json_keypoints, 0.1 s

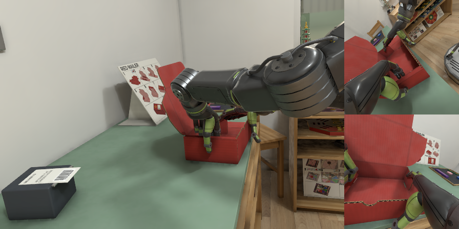R 471 -141 802, 41 26 -88, 84 -49 24, 96, tips 15 -37 105, 22 130 107, 4 131 108, -13 131 105, -31 124 85. L 514 38 827, -1 1 -100, 7 100 1, 31, tips 15 -27 124, 23 -73 125, 6 -73 125, -9 -40 64, -21 -40 59. Base. Camera 327 802 1132, 35 -90 -25, -94 -34 -10
{"right": {"points": [421.9, -172.0, 906.8, 421.9, -112.6, 787.5, 519.2, -169.0, 815.8], "thumb": [15.0, -37.3, 104.7], "index": [21.5, 130.0, 107.0], "middle": [3.7, 130.9, 107.8], "ring": [-13.0, 131.2, 105.0], "little": [-30.5, 124.1, 84.6]}, "left": {"points": [514.7, 37.1, 947.5, 515.7, 63.5, 827.6, 512.3, 12.5, 827.3], "thumb": [15.5, -27.0, 123.8], "index": [23.1, -73.3, 125.3], "middle": [6.1, -72.9, 124.8], "ring": [-9.5, -40.4, 63.9], "little": [-21.4, -39.5, 59.2]}, "base": [0.0, 0.0, 0.000]}

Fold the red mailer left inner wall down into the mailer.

{"right": {"points": [422.0, -173.7, 901.2, 420.5, -111.5, 783.3, 518.2, -168.6, 809.1], "thumb": [15.7, -37.6, 103.2], "index": [12.3, 133.4, 102.3], "middle": [11.7, 115.9, 113.9], "ring": [-12.9, 131.3, 104.9], "little": [-30.6, 124.7, 84.1]}, "left": {"points": [514.3, 25.5, 937.5, 515.5, 64.1, 821.7, 512.6, 20.1, 815.6], "thumb": [15.5, -31.0, 122.8], "index": [23.1, -70.7, 124.3], "middle": [6.1, -69.4, 124.0], "ring": [-9.5, -40.4, 62.9], "little": [-20.5, -39.5, 57.7]}}
